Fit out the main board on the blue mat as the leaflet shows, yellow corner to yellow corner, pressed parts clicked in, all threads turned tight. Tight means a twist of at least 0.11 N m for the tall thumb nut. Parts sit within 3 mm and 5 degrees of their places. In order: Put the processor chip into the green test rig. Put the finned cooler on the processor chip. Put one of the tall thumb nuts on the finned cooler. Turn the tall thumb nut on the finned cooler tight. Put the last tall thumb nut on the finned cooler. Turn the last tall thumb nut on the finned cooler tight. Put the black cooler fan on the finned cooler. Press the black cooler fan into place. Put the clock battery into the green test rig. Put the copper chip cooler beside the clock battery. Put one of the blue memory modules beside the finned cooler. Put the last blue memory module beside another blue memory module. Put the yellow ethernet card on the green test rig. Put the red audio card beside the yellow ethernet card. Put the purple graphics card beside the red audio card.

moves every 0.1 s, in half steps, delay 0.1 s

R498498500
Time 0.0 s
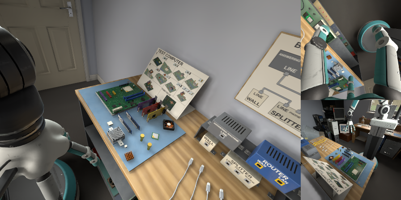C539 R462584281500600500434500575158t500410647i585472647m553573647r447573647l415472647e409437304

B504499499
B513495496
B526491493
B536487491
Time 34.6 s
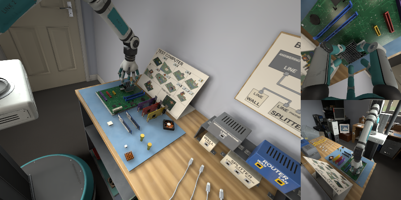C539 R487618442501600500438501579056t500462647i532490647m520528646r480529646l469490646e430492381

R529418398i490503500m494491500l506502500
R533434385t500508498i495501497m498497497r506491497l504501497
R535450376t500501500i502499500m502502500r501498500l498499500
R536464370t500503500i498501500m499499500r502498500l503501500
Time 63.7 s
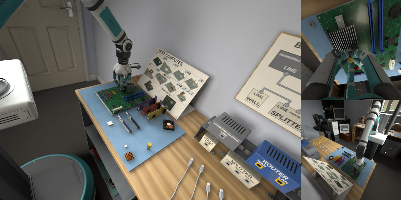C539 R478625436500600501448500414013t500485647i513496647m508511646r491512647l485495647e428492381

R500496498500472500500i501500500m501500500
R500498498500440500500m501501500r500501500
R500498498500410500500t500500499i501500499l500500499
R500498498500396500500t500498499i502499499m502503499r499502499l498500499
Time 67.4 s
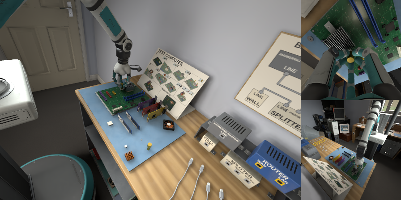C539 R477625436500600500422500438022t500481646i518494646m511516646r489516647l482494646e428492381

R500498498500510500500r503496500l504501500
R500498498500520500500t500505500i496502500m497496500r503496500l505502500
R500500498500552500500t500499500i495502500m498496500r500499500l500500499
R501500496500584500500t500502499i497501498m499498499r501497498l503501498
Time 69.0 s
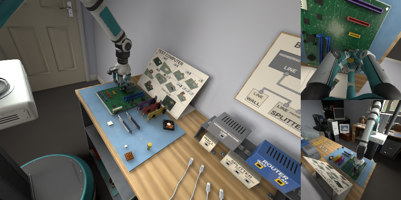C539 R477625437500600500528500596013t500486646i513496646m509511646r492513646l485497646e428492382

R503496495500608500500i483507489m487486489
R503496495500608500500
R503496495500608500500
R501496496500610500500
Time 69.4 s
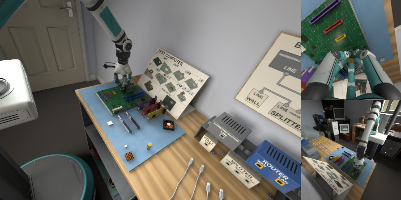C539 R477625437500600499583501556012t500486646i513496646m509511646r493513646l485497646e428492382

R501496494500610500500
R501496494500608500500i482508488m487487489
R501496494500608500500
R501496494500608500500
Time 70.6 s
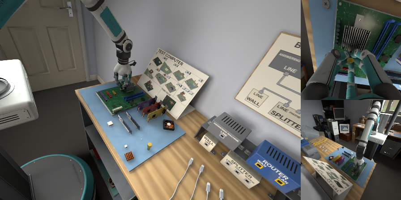C539 R478626437500600501476501403012t500486646i512496646m508511646r492512646l485496646e428492381

R499496496498552500500
R499496496500516500500
Rt501513492i483509488l521504487
hold
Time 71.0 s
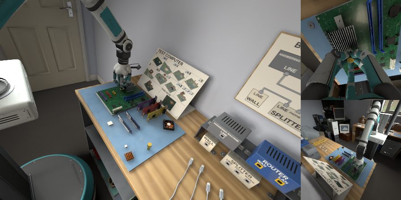C539 R478626437500600500446500416012t500486646i512496646m508511646r492512646l485496646e428492381

Rt500508496i490505494m492492494r507489493l513502493
R499496496500496500500t500501499i498501499m499499499r501498499l502501499
R499496496500490500500t500499500i501500500m500501500r500501500l499500500
R499496496500482500500m500501500r500501500
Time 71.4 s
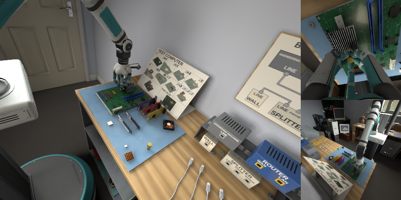C539 R478625436500600500449500414015t500484647i514495647m509512646r491513647l484496647e428492381

R500498498500464500500t500500499i501500499m500501499r500501499l500500499
R500498498500430500500t500500499m501501499l500500499
R500498498500404500500t500498499i502499499m502502499r499502499l498500499
R499498496500394500500i502499500m502502501
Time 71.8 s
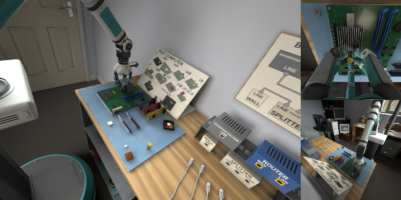C539 R478625436500600500493500400017t500483646i515495646m510513645r491514646l483495646e428492382

R499498496500392500500t500498500i502499500m501501501l498500500
R500498498500392500500l500500501
R500498498500392500500
R500498498500392502500i501499500l501500500
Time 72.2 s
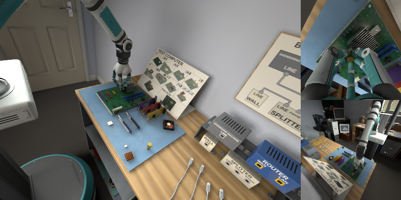C539 R478625436500600499566500425021t500481646i517494646m511514646r490516646l481495647e428492382

R500498498500392502500m501501500r499500501
R500498498500394500500
R500498498502394500500l500499500
R500496498500392500500
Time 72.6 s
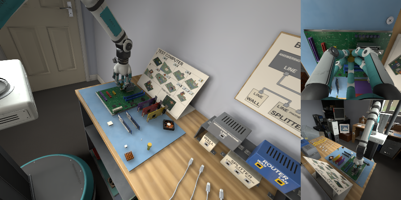C539 R477625437500600500600500494022t500481646i518494646m511515646r489516647l482495646e428492382

R501498496500392500500i501500500
R500498498500392500500
R500498498500392500500
R500498498500392500500m500501500
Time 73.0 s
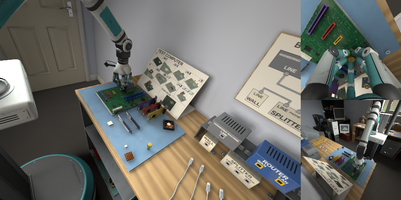C539 R478625436500600499574500567022t500481646i518494646m511515646r489516647l482494646e428492382

R499498496500392500500
R499498496500392500500
R500498498500392500500
R500498498500392500500
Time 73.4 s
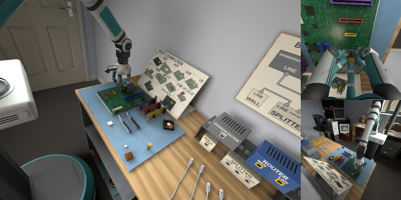C539 R477625436501600500504500600023t500481646i519494646m511516646r489516647l482494646e428492382

R500498498500392500500
R500498498500394500500
R500498498500394500500
R500498498500392500500
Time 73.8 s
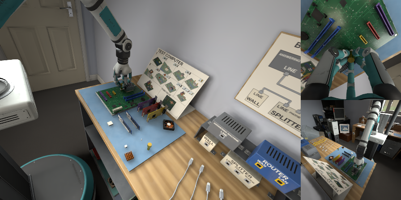C539 R477625437501600500432500573023t500481646i519494646m511516646r489516647l482494646e428492382

R499498496500392500500
R499498496500392500500
R500498498500392500500
R500498498500392500500
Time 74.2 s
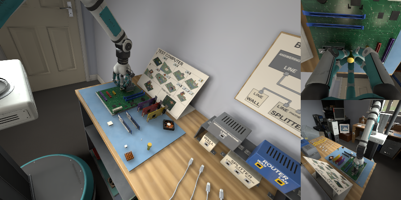C539 R477625436500600500400500502023t500481646i519494646m511516646r489516647l482494646e428492382

R500498498500394500500
R502498498500424500500
R502498498502466500500
R499498496
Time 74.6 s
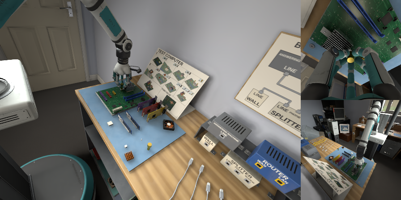C539 R478625436500600501414501450023t500481646i519494646m511516646r489516647l482494646e428492382

hold
Rr501499499
R500498498498502500500t500503500i497501500m498497500r503496499l503501500
R500498498498504500500t500504500l504501500
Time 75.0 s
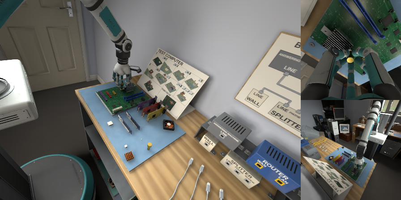C539 R478625436500600500413500450022t500481646i518494646m511516646r489515646l482494646e428492381

R500500498500508502500i496502500m497496500r502496500
R500500498500514502500t500504500i496502500m497496500r499500500l500499500
R500498498500542500500t500499500i496502500m497496500l499500500
R500498498500578500500i496501500m500500499
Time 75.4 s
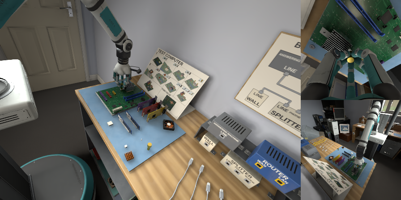C539 R478625437500600500407500464016t500484647i515495647m509512647r490514647l483495647e428492382

R500498498500600500500t500504498i496502497m496495496r504494497l507502497
R500498498500604500500t500510495i489504492m492490492r509488493l514504492
R500498498500604500500t500514493i483506488m488484488r512483488l520506488
R500498498500606500500t500513493i482506488m487484488r512483488l520506488
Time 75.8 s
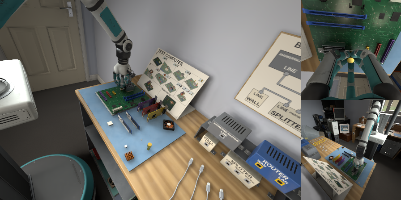C539 R477626436499600500407499537013t500486646i513495646m509511646r491513646l485496646e428492382

R500496498500606500500m487485488l519505489
R500496498500606500500i483507489
R502496498500606500500
R502496498500606500500r510484489
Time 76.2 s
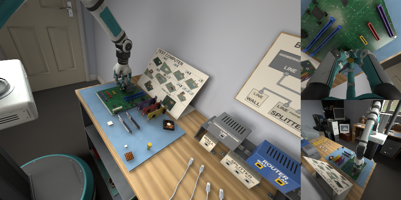C539 R477626437500600500461500592012t500486646i513495646m510510646r492513646l486496646e428492382

R502496498500606500500
R502496498500606500500
R502496498500606500500
R501496496500606500500
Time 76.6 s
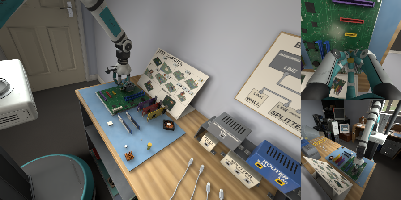C539 R477626437500600500537500593012t500486646i513495646m510510646r492512646l486496646e428492382

R501496496500606500500
R501496496500606500500i484507489m486486488l518504489
R501496496500606500500
R501496496500606500500
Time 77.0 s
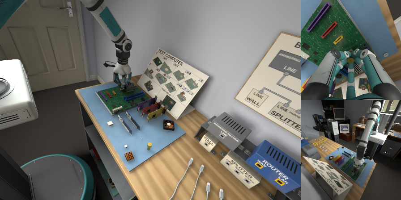C539 R477626437500600500591500540012t500486646i513495646m510510646r492512646l486496646e428492382

R501496496500604500500
R501496496500604500500
R501496496500606500500
R501496496500606500500i484508489m485487488l519503489
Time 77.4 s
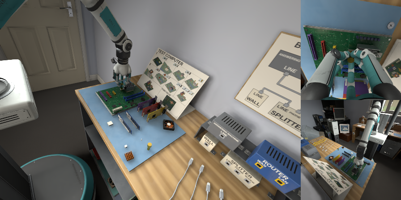C539 R477626437500600500594500465012t500486646i513494646m510510646r493513646l486496646e428492382

R501496496500606500500
R501496496500608500500
R501496496500608498500t501513492i485510489m483488488r508483489l519502489
R501496496500606498500
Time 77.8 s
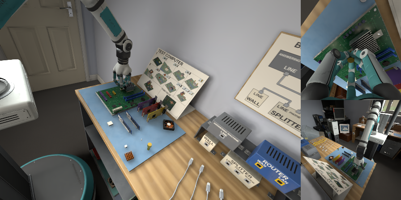C539 R477626437500600500542500409012t500486646i512493646m511509646r494513646l486497646e428492382

R501496496500606500500t501513492i486512490m481490488r506482489l519500489
R501496496500608500500
R499496494500608500500t501513492i487514489m480491488r503480489l520496489
R499496496500590500500t501513493i487513490m480493489r501479490l521493489
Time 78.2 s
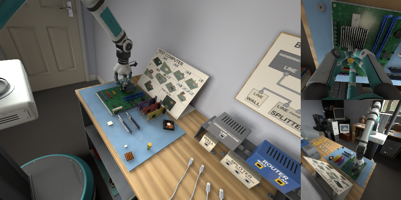C539 R478626437500600500467500406012t500486646i511493645m512507645r497514645l485501646e428492382

R499496496500550500500t501513493i488514490r499478490l522491489
R497496497500518500500t501513492i488515490m479494489l522490488
Rt501513492m479495489r498477489l522489488
R500498498500498500500t502513492i489516490m478495489r497477489l523488488
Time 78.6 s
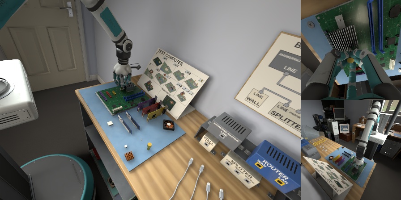C539 R478626437500600500447500415012t500486646i511493645m511507645r497514645l485500646e428492382

Rt502514492
Rt502514492i489517490m478496489
Rt502514492
Rt502514491
Rt501508496i493508495m488497495r499487495l514495494
Rt500501500i499501500m499500500r500499500l501499500
Rt500499500i501500500m500501500r499500500l499500500
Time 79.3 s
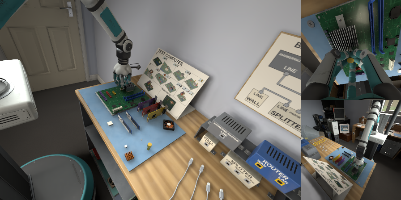C539 R478626437500600500449500414012t500486646i512493645m511507645r497514646l484500646e428492382

Rm500501500r499500500
Rt500499499i501500499r498500499l500499499
Rm500501499l499499499
Rt500497500i503500500m501503500r497501500l498498500
Ri503500500m501503499r497501500l497498500
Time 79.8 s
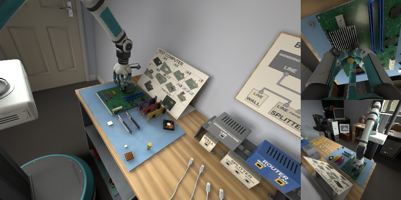C539 R478626437500600500448500415018t500482646i515492645m513510645r495517646l482499646e428492382

Rt500498500i502500500l498499500
Rm500501500r499501500
Rl500499500
Ri502501500m499503501r497500500l500498500
Rt500499501i502501501m499504501r496499501l501497501
Ri502501501m499504501r496499501l500497501
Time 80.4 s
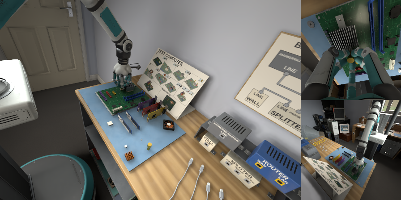C539 R478626437500600500448500415021t500481646i517493645m513512645r492517646l481497646e428492382

Ri502501501m499503501
R499492496t500497500i503500500m500503500r498501500l499498500
R501478496i502500500m501502500
R504460489500494500500t500498500
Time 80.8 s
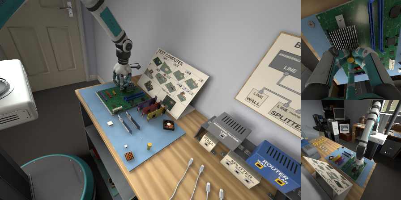C539 R478625436500600500448500415025t500479647i519494646m512516646r489517646l480494647e428491381

R509446476500482500500
R519442455500464500500
R532448428500444500500
R542458409500430500500
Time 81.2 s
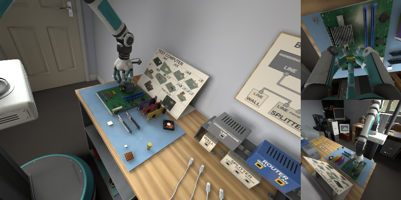C539 R481614430500600500465500406027t500478647i520493646m513517646r488518646l480494647e425485373

R544472399500422500500
R545482396500418500500
R545490396498416500500r499500500
R545496396498418500500
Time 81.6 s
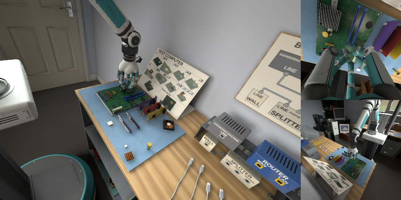C539 R492609406500600500529500404027t500478647i520493646m513517646r488518646l480494647e427481362

R545502396500420500500
R546506398500420500500
R546508398498418498500
R545510396498416498500
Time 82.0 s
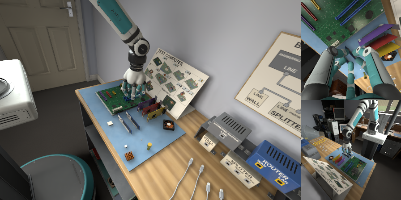C539 R502610385500600500578500437027t500478647i520493646m513517646r487518646l480494647e431481354

R545514396500416500500
R545518396500416500500
R544522397500416498500
R544524397498418498500
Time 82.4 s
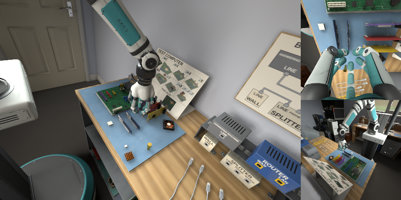C539 R511613365500600500599500486027t500478647i520493646m513517646r487518646l480494647e437483346

R544528399498418498500
R543534405500422500500
R537536416500432500500
R527536435498448498500
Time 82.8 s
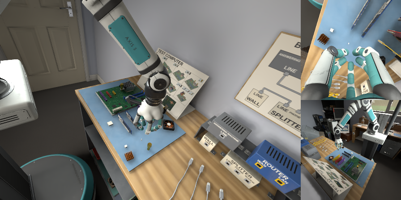C539 R520620345500600501590500543027t500478647i520493646m513517646r487518646l480494647e446490338

R516532460498466498500
R506524480500482498500
hold
R498500498
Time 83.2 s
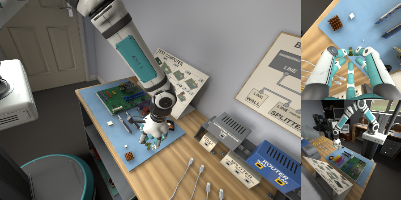C539 R524627337500600500579500561027t500478647i520493646m513517646r487518646l480494647e450493336

hold
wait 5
R498498500
hold
R497498503
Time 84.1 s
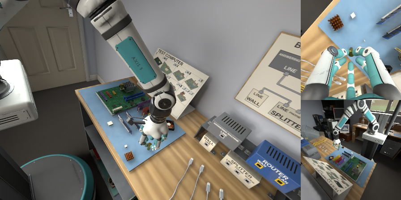C539 R524627337500600500579500561027t500478647i520493646m513517646r487518646l480494647e450493336

hold
hold
hold
R498512498
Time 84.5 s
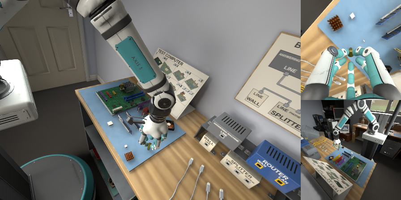C539 R523627337500600500579500561027t500478647i520493646m513517646r487518646l480494647e450493336

R498526498
R498530500
R498524500
R498512500500500500500
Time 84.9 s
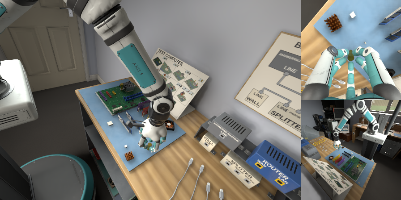C539 R524632337500600500579500561027t500478647i520493646m513517646r487518646l480494647e453496336

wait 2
Rt500502500i499500500m499500500r501499500l502500500
Rt500505500i496501500m497497500r503497500l505501500
Rt500505500
Rt500505500i496502500r503496500l505502500
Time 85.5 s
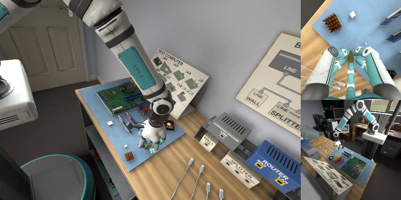C539 R523633337500600500579500561023t500481647i518494646m512516646r488516646l482494647e453496336

Rt500505500i496502500m497497500r502496500l505502500
Rt500505500i496502500m497497500r502496500l505502500
Rt500501500i495501500m497496500r503496500l501500500
Rt500503498i496501498m498497498r503496498l505502497
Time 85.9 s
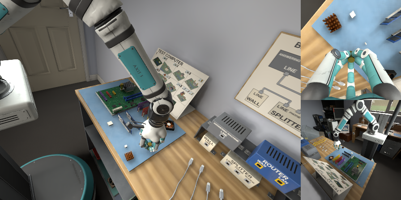C539 R523633337500600500579500561016t500485647i515495647m510514647r490513647l486495648e453496336

Rt500506496i492502495m496493495r506493495l510503494
Rt500508495i490503493m495492494r507492493l512504493
Rt500506497i492503495m496494496r505494495l509503495
hold
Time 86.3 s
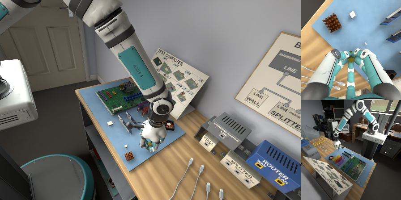C539 R523633337500600500579500561014t500486646i514495646m510513646r491512646l487496647e453496336

hold
R498482498m495494496
R497468503500498500500
R495460513500488500500
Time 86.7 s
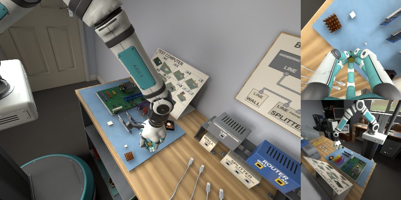C539 R523631337500600500579500561014t500486646i514496646m510513646r491513646l487496647e451495336

R491458533500474500500
R486456558500456500500
R481456582500438500500
R474458598500424500500
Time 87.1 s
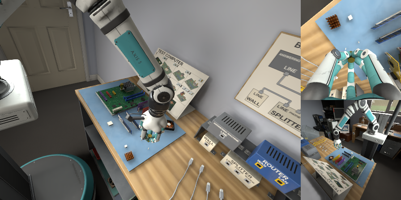C539 R521622346500600500562500579014t500486646i514496646m509513646r491513646l487496647e446489341

R473462606500418500500
R474468608500416500500t500507496i491502495m494493495r506492495l510503494
R474472608500416502500i489503494m493492494r506491494l512503493
R474474608502416502500t500508496m493491494r507490494
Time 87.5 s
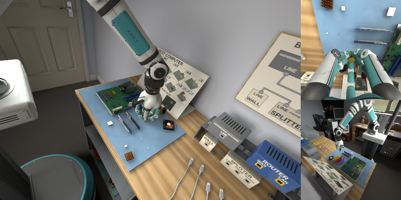C539 R516615369500600499506501600014t500486646i514496646m509513646r491513646l487496647e440486351

R474476608502416502500
R474480608502414502500r507491494
R474482608502414500500
R474486608502414500500
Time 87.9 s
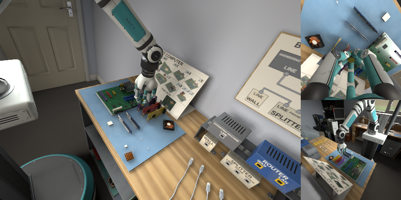C539 R510610395500600500439500579014t500486646i514496646m509513646r491512646l487496646e437486360

R474488608500416502500
R474492608500416502500
R474496608502414502500
R474500608502414500500
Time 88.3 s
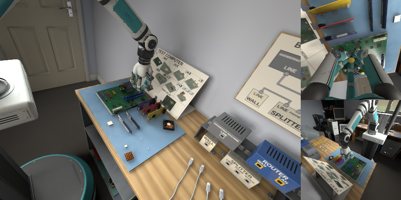C539 R505609416499600499406499535014t500486646i514496646m509513646r491512646l487496646e435490370

R474506608502414500500
R474514608502416502500
R475526602500420502500
R479540584500432500500
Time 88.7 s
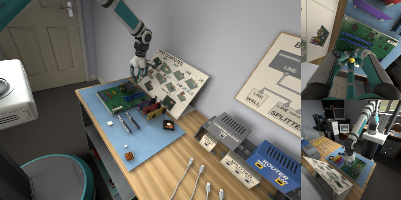C539 R499611439499600499404498473014t500486646i514496646m509513646r491512646l487496646e435498382

R485548563502448500500
R491544535502470500500
R497534513502488500500
R500518502502496500500
